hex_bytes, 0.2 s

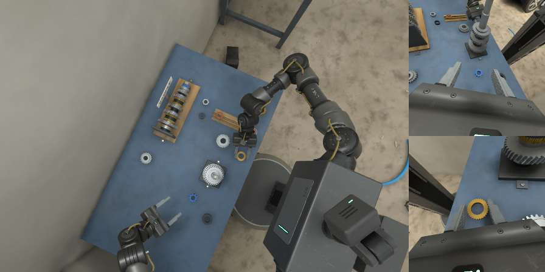R 184 1215 35, -6 64 -77, -100 0 8, 46. L -131 1023 -181, 62 64 45, 59 0 -81, 69. Camera 1231, 0 99 11, 100 0 0

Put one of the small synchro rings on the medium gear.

9788306F7800800800B608008008008008008005E8
